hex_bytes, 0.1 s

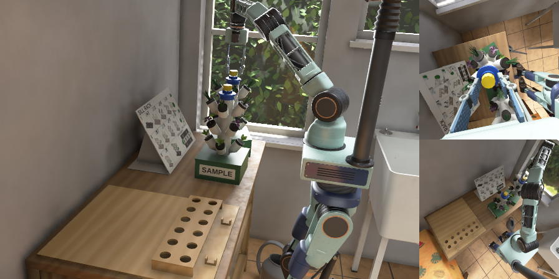R 133 394 1912, 0 100 0, 98 0 -21, 48. Base. Camera 790, 2 36 93, 100 -5 0

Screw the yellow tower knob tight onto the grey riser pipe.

800800800803801565A6E800800800
